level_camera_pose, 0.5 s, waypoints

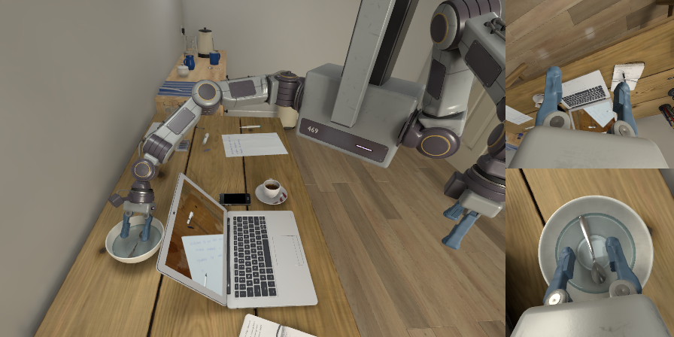R -283 582 465, -9 79 -61, -99 0 14, 43. L 390 338 319, -5 100 -1, -56 -4 -83, 72. Base. Camera 654, 4 59 81, 100 -7 0
R429645366491579439401500514043 L597584330495600499444496417072 B500500500

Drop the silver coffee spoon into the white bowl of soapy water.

R430621375492579439401500514072
